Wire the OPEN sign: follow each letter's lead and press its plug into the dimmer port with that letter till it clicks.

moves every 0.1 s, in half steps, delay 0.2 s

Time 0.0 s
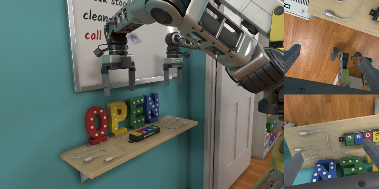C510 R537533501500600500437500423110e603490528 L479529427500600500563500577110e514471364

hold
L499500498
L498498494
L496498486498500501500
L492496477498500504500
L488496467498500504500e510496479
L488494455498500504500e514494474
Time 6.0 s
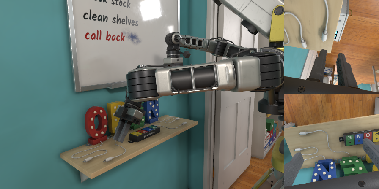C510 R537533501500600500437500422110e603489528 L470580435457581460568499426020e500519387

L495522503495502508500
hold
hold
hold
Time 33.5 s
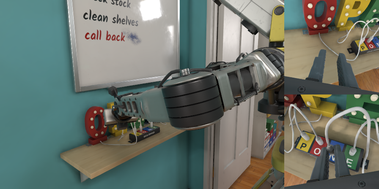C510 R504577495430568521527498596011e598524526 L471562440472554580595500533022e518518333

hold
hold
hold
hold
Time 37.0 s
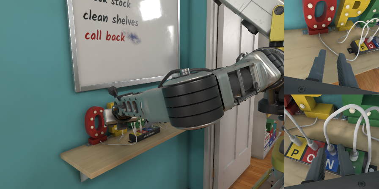C510 R501584497426564522529501596022e598529525 L471562440472554580595500533022e518518333

R554470487
R573454484
R579440490e541464535
R575428502
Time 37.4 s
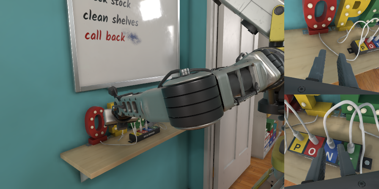C510 R510580495426564522529501596022e604527530 L471562440473554580595500533022e518518333

R559430510
R540442515
R522462512
R509484506
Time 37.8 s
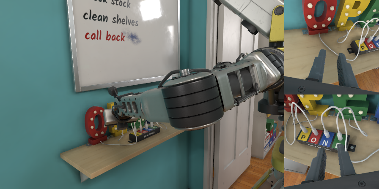C510 R524565495426564522529501596022e613519537 L471562440473554580595500533022e518518333

hold
hold
hold
hold
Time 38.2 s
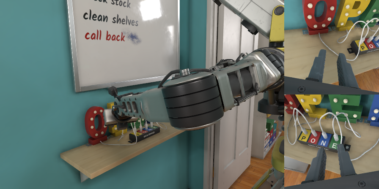C510 R526562496426564522529501596022e615517537 L471562440472554580595500533022e518518333

hold
R500500500
hold
hold
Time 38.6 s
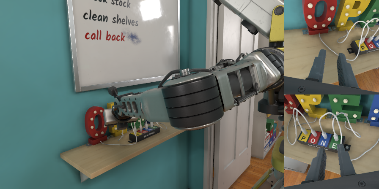C510 R526562496426564522529501596022e615517537 L471562440472554580595500533022e518518333

hold
hold
hold
hold
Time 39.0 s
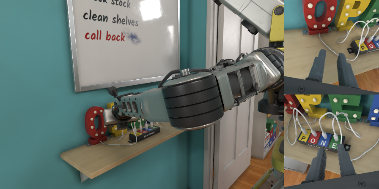C510 R526562496426564522529501596022e615517537 L471562440472554580595500533022e518518333

done
